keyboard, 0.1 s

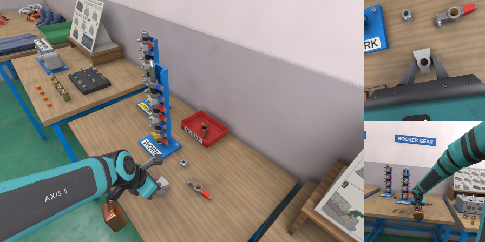R -84 616 378, 38 87 32, 65 0 -76, 43. Base. Camera 633, 0 65 76, 100 0 0

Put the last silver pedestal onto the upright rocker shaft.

> r1 x40
